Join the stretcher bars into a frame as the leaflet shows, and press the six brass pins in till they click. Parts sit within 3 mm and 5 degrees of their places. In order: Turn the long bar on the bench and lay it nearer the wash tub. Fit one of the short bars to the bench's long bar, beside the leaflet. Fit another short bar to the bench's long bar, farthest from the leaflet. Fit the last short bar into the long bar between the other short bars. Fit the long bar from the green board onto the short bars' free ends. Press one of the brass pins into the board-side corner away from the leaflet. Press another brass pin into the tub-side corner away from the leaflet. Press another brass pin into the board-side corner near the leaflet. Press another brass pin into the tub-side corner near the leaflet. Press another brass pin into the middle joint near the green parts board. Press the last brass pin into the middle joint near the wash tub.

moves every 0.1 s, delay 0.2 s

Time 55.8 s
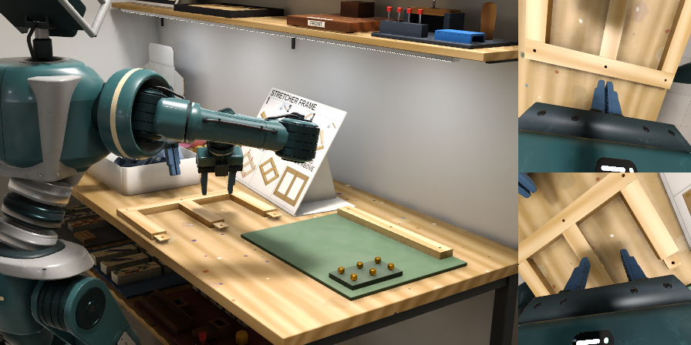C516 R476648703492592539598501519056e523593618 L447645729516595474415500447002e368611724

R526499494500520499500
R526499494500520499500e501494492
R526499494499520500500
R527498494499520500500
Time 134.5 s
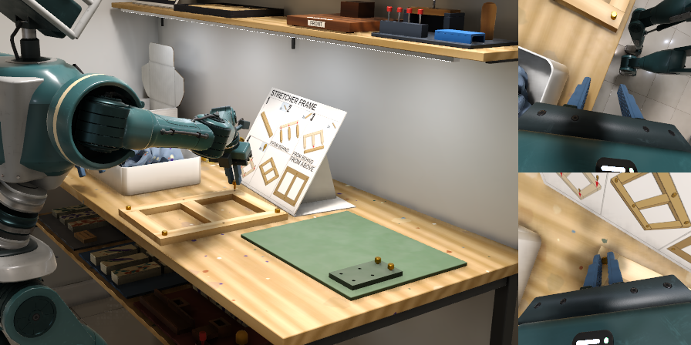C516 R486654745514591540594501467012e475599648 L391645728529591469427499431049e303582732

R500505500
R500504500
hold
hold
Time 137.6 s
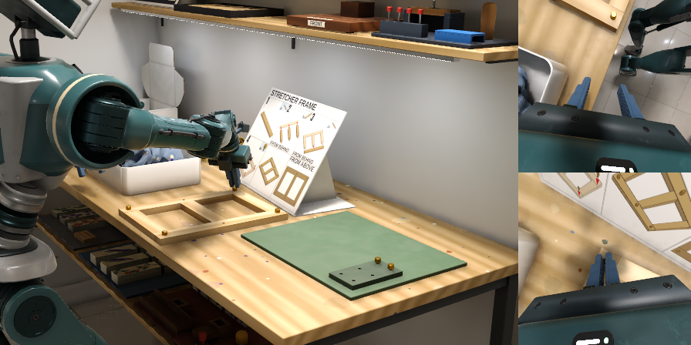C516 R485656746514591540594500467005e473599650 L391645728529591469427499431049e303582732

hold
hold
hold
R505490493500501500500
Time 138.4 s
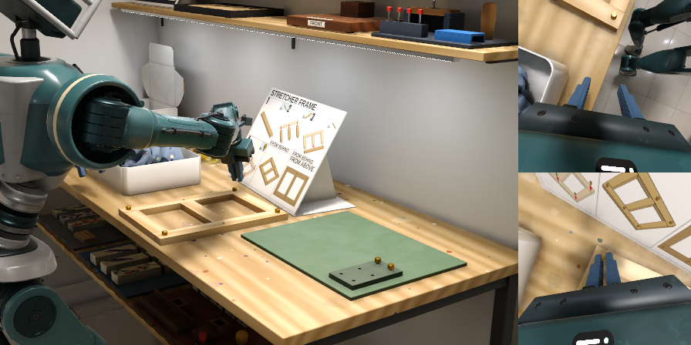C516 R489649740516591539593500462007e482597643 L391645728529591469427499431049e303582732

R530500453500511500504
R530500453500511500500
R530500453499511500500
R530500453499511500500
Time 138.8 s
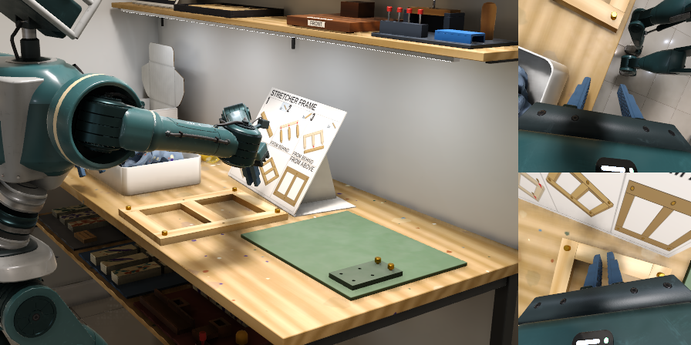C516 R502648721522590537586500448011e495599626 L391645728529591469427499431049e303582732

R530500453499512500503
R530500453500512500500
R529500453500511500500
R529499453500511500500
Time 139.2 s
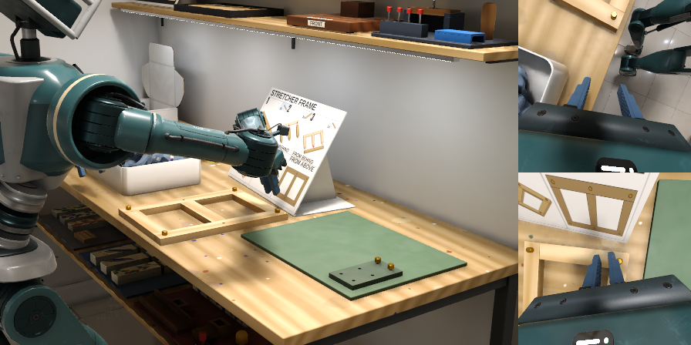C516 R514648702528590532576500435014e502599609 L391645728529591469427499431049e303582732

R529499454499511500504
R530499454499511500500
R530500453500511500500
R529500453500511500500
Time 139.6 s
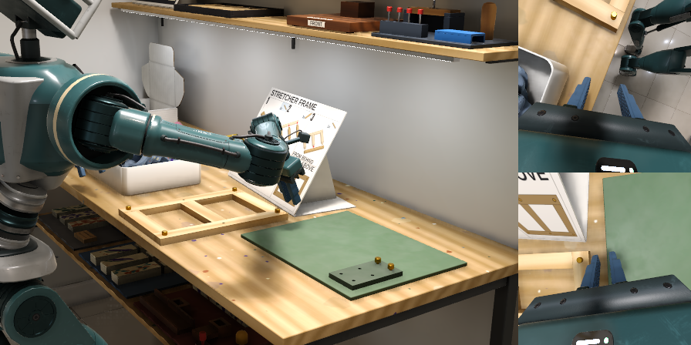C516 R525648685532591528566500425018e505598596 L391645728529591469427499431049e303582732

R529500453500511500503
R529499453500511500500
R529499453500511500500e497490468
R529499453500511500500
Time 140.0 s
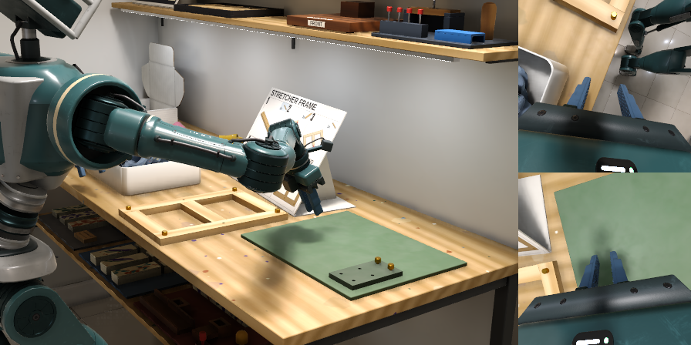C516 R539648663537590522552500414021e505596577 L391645728529591469427499431049e303582732

R530499453500511500503
R529499453499511500500
R529499453499511500500
R529499453500511500500
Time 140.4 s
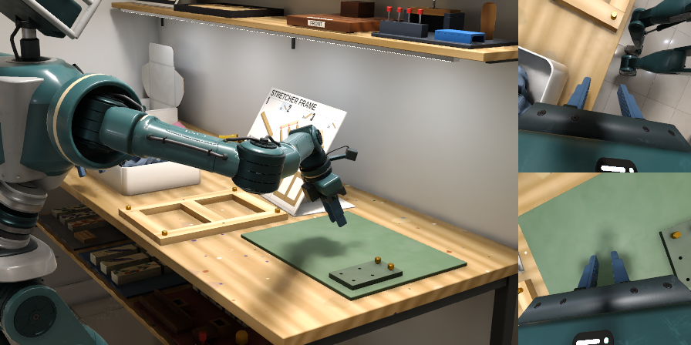C516 R550648646539590517539500408024e503593567 L391645728529591469427499431049e303582732

R528499453500511500504
R527501455500511500500
R524504461500511500500
R516511473
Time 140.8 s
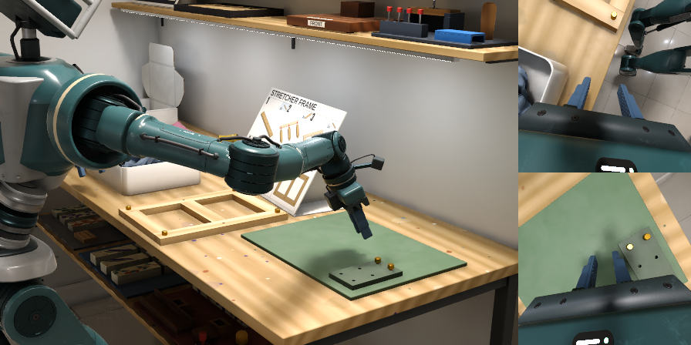C516 R562647627541591510524500403028e500591558 L391645728529591469427499431049e303582732

R508516486
R503513495
hold
hold
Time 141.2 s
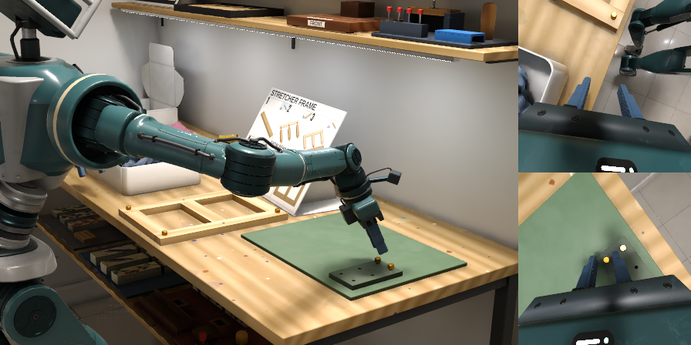C516 R568653617541591507516500401028e499591555 L391645728529591469427499431049e303582732

hold
hold
R499505500500501500500
R498510501
R498513501
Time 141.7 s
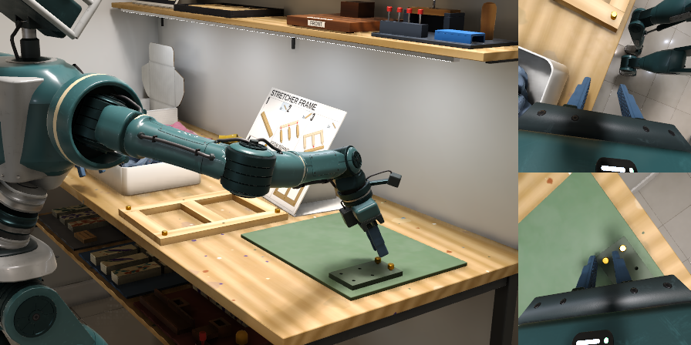C516 R568653617542591507516500401028e499591555 L391645728529591469427499431049e303582732

R499510500
R500506500
hold
hold
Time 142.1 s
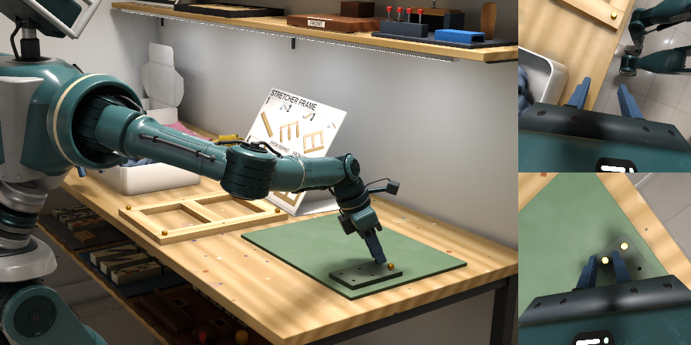C516 R567657617542591507516500401028e499592555 L391645728529591469427499431049e303582732

R500500500500500500472
hold
hold
hold
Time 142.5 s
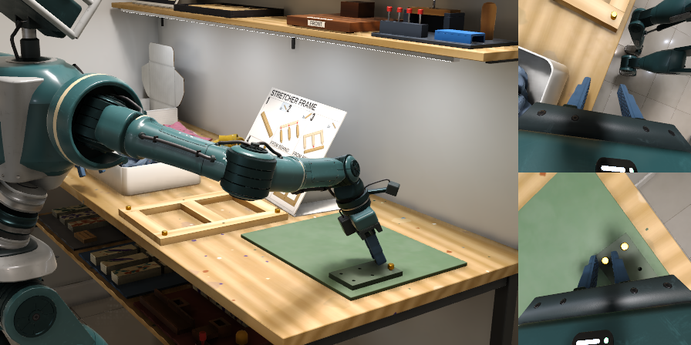C516 R567657617542591507516500401016e499592555 L391645728529591469427499431049e303582732

hold
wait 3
R500497500
R500493500
R500489500
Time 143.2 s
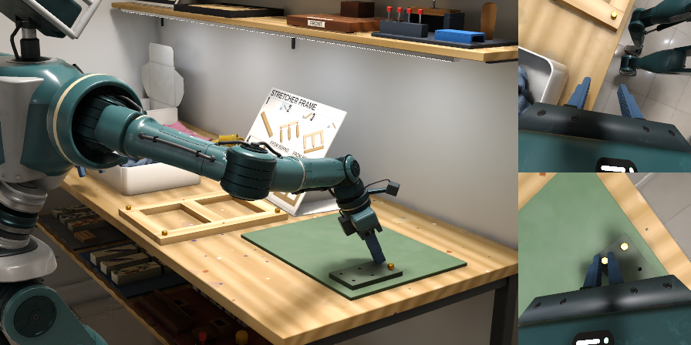C516 R567657617542591507516500401012e499592555 L391645728529591469427499431049e303582732

R499488501
R494483504500499500500
R488480508500497500500
R475484518500492500500
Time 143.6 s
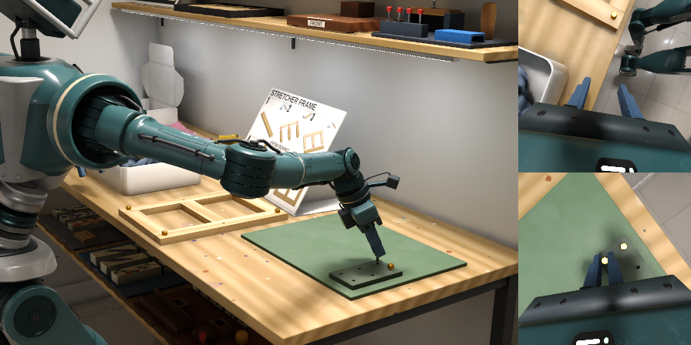C516 R566652618541591507516500401012e499591554 L391645728529591469427499431049e303582732

R463493527500487500500e499494496
R456499531499485500500
R455499531500486500500
R454500532500486501500
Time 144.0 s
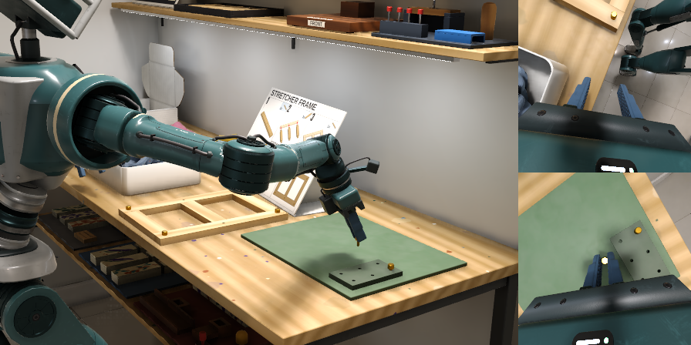C516 R553648627541590513531500405012e498588552 L391645728529591469427499431049e303582732

R455500532500485501500
R455500532500485501500
R454500532500486500500
R454499532500486500500
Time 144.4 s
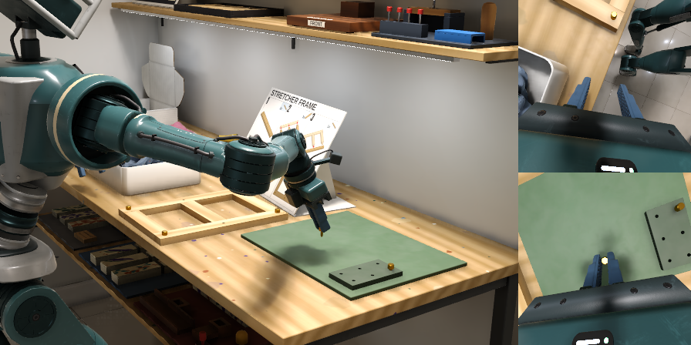C516 R536647638537591520548500412012e499590554 L391645728529591469427499431049e303582732

R454499532500486500500
R455499531500485501500e507506521
R455500531500485501500e507506524
R455499532500486500500e507508529
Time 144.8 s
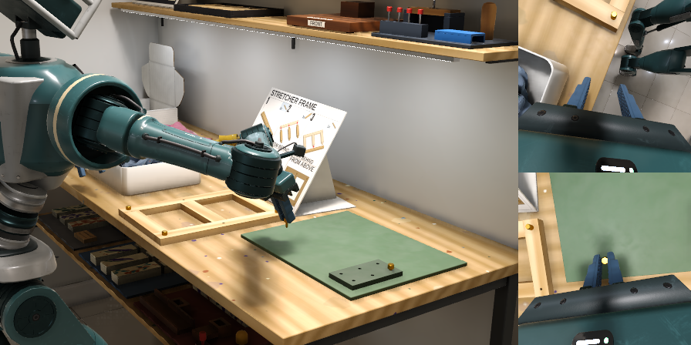C516 R514647653532591528567499426012e502593562 L391645728529591469427499431049e303582732

R454500531500486500500e506510531
R454499531501486500500e505510533
R455499531500485501500e504509535
R459501528500486501500
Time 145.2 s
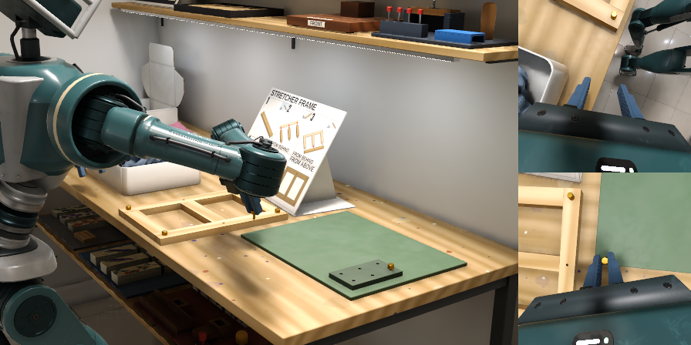C516 R495647666525591534581500441012e504597575 L391645728528591469427499431049e303582732

R465504524500488500500
R476512515500492500500
R487517508
R495512503
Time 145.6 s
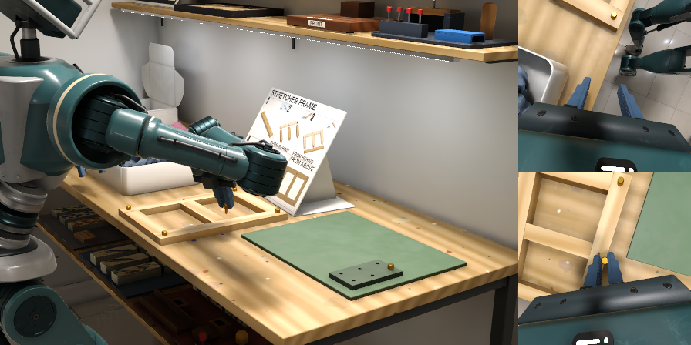C516 R482648675520591538589499455012e505600585 L391645728529591469427499431049e303582732

hold
R500500500
hold
R501501500
R502501501
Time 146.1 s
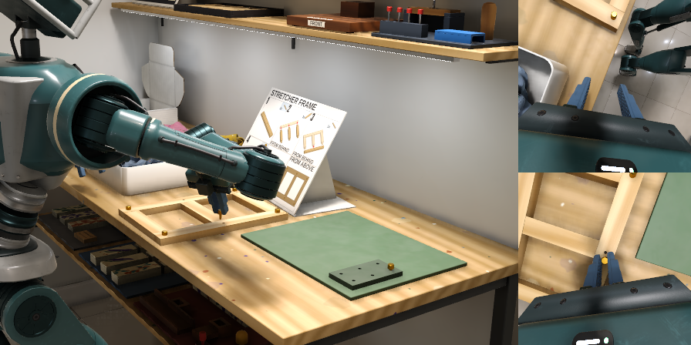C516 R480652676519591538590500456012e504603588 L391645728529591469427499431049e303582732

R502501503
R502501505
R503501505
R503501505
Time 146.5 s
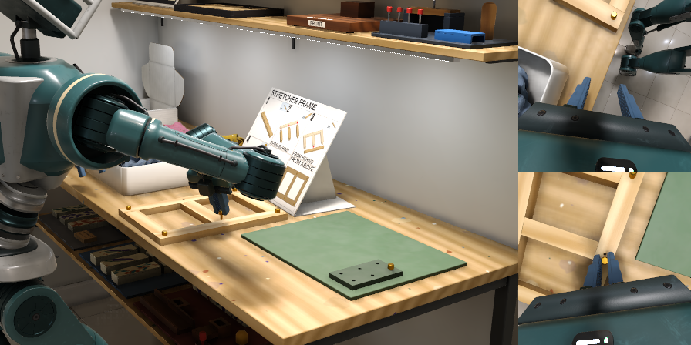C516 R480652677519591538590500456012e504603589 L391645728529591469427499431049e303582732

R502501504
R501503503
R501504501
R501505500
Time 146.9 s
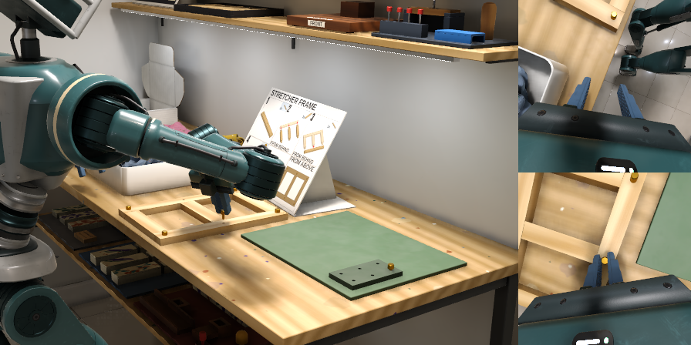C516 R481653679519591538590500456012e504603590 L391645728529591469427499431049e303582732

R500505500
R500506500
R500506500
R500505500
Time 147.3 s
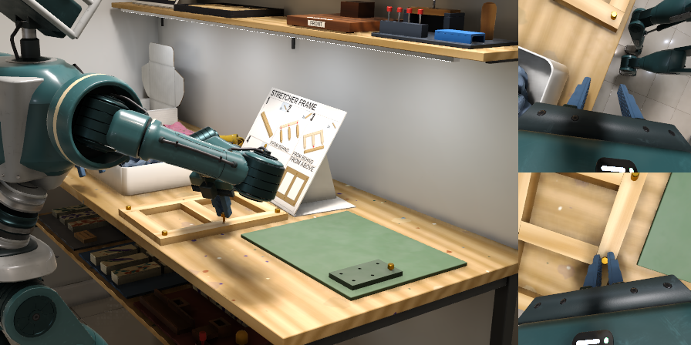C516 R481655679519591538590500456012e503605590 L391645728529591469427499431049e303582732

R500505500
hold
hold
hold
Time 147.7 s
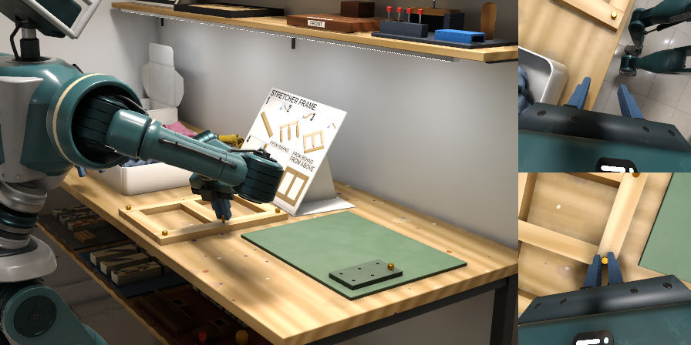C516 R481656679519591538590500456012e503605590 L391645728529591469427499431049e303582732

R500500500
hold
hold
hold
R500500500500500500514
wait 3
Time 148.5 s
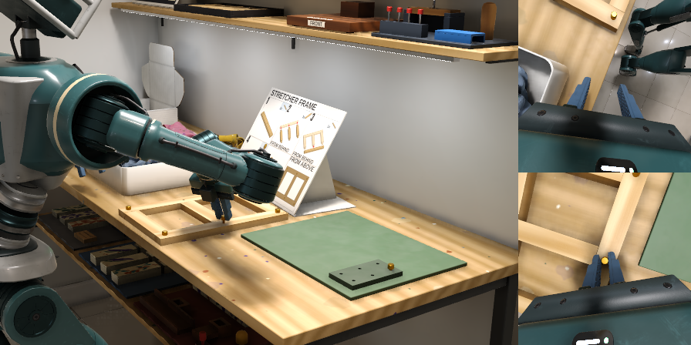C516 R481656679519591538590500456023e503605590 L391645728529591469427499431049e303582732

R500498501
R501492502
R502489502500500500481
R501493501
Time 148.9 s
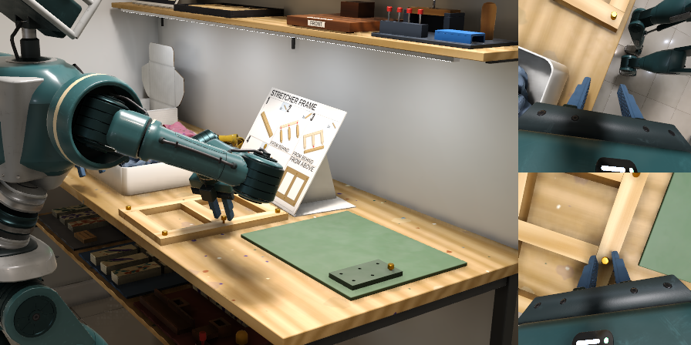C516 R481655679519591538590500456026e503605590 L391645728529591469427499431049e303582732

hold
hold
hold
hold
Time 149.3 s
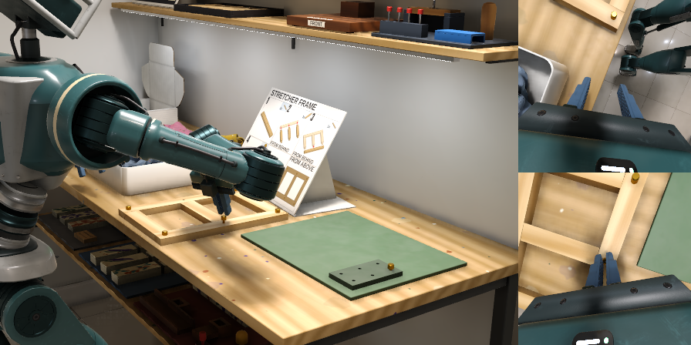C516 R482653680519591538590500456004e503604590 L391645728529591469427499431049e303582732

R500501500
R500504500
R500507500
R500508500
R500510500
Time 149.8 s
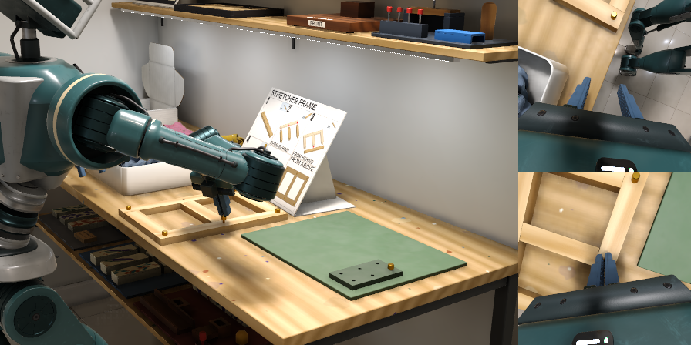C516 R482654680519591538590500456004e503604590 L391645728529591469427499431049e303582732

R500511499
R500513499
R500513499
R500511499
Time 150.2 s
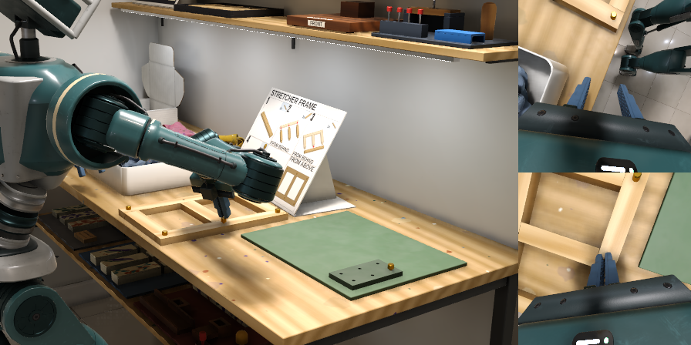C516 R482656680519590538590500456004e503605590 L391645728529591469427500431049e303582732

hold
R500508499
R500501500
R500496500
R500495500
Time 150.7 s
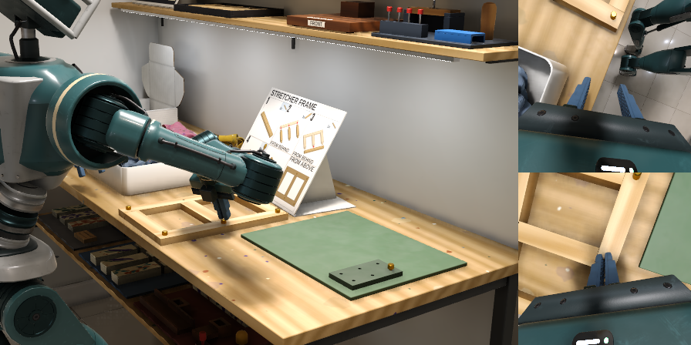C516 R482656680519590539590500456004e503606590 L391645728529591469427500431049e303582732

hold
hold
hold
R505490496500501500500
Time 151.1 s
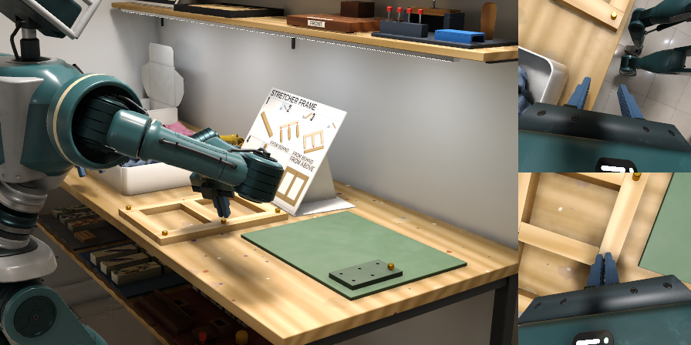C516 R482655680519591538590500456004e503605590 L391645728529591469427499431049e303582732

R512481491500503500505
R525482481501507500500
R536492472500512500503
R543498467500514500500
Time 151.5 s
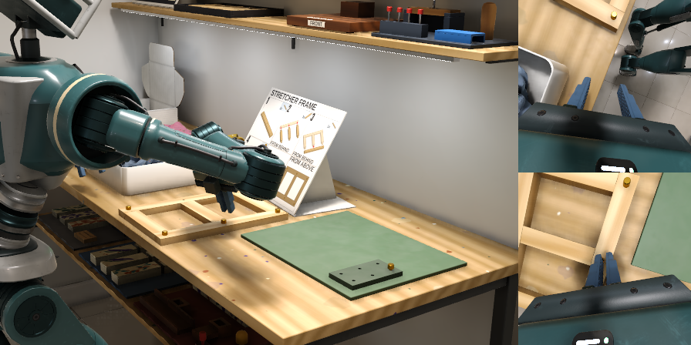C516 R487649676521591537588500452008e504602586 L391645728529591469427499431049e303582732

R543499467500514500500e498487464
R544499466500513500500e497484465
R544499466500513500504
R544499466500513500500
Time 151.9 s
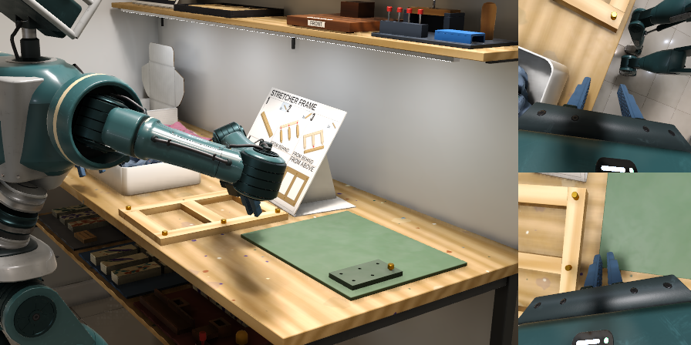C516 R505649662527591532576500435010e503597570 L391645728529591469427499431049e303582732

R543499466500514499500
R543499466500514499500
R542499466500513500505
R543498466500513500500
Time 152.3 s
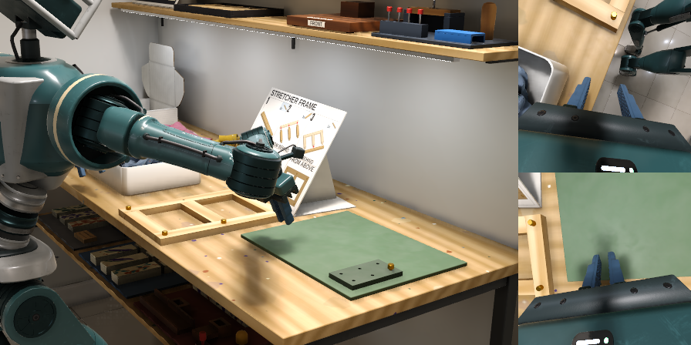C516 R521649650533590527564500423014e501593561 L391645728529591469427499431049e303582732

R543499465500513500500
R543499466500513500500
R542499466500514500504
R542499466499514499500
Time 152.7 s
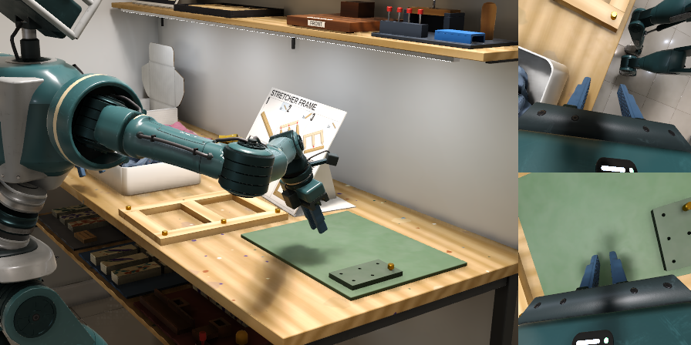C516 R541648634537591520547501412019e498590552 L391645728529591469427499431049e303582732

R542498466499513499500
R543498466500513500500
R542499466500514500505e501495501
R538501469500513499500e502497503
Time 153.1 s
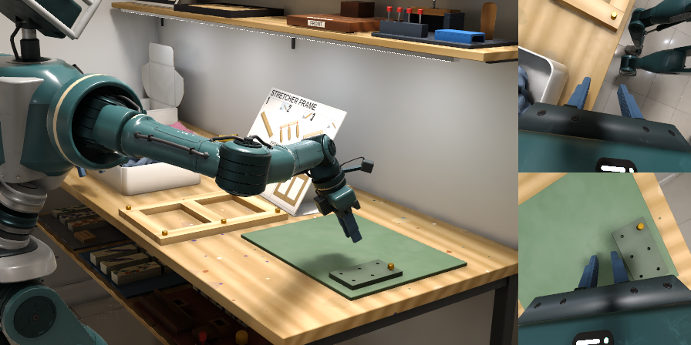C516 R557648622540591513531500405023e497589550 L391645728529591469427499431049e302582732

R533504473500512499500
R522511482
R511516491
R503513497
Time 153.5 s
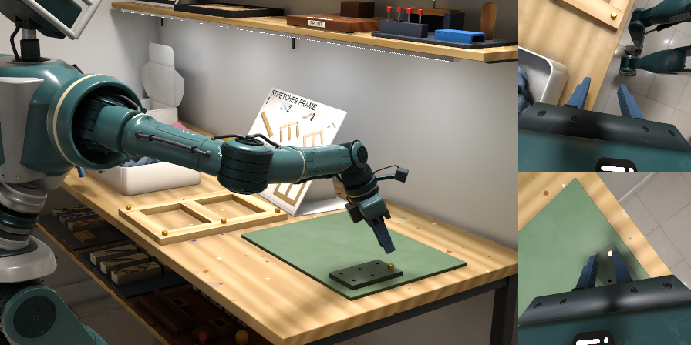C516 R572649610542591506513500401028e498588552 L391645728529591469427499431049e303582732

R501505499
hold
hold
R500505500500501500500
R499510500
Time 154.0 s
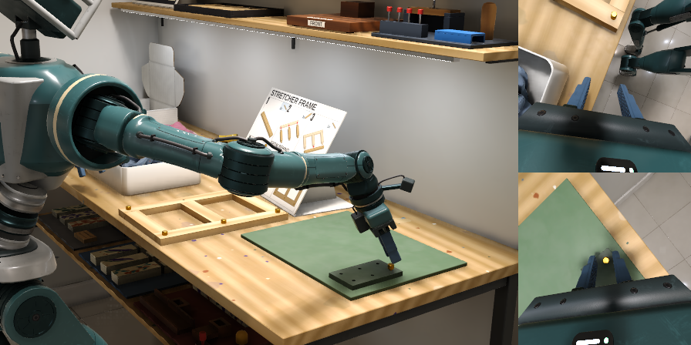C516 R573653609542590506513500401028e498590553 L391645728529591469427499431049e302582732

R499512500
R499510500
R500506500
hold
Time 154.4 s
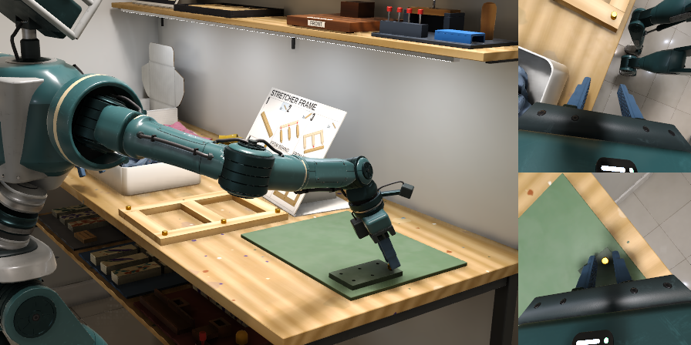C516 R573657609542590505512500401028e498591553 L391645728529591469427499431049e303582732

hold
R499500500500500501472
hold
hold
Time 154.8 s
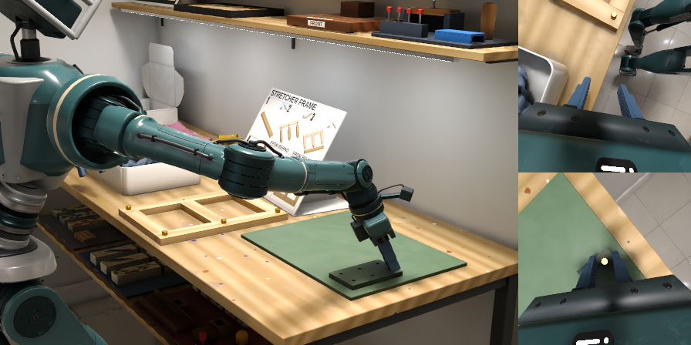C516 R573658609542591505512500401023e498591553 L391645728529591469427499431049e303582732

hold
hold
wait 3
R500497500
R500493500
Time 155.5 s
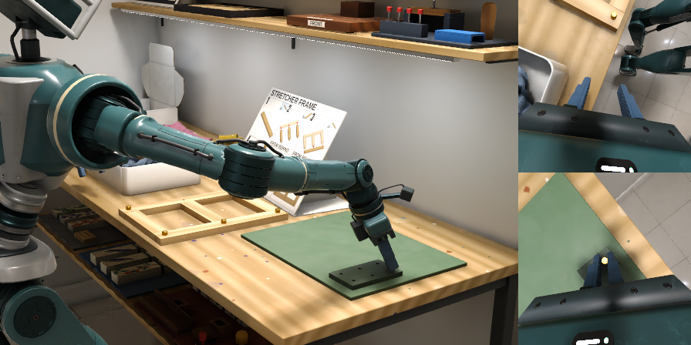C516 R573657609541591505512500401012e498591553 L391645728529591469427499431049e303582732

R500490500
R500488501
R495483506500499500500
R488479512500497500500
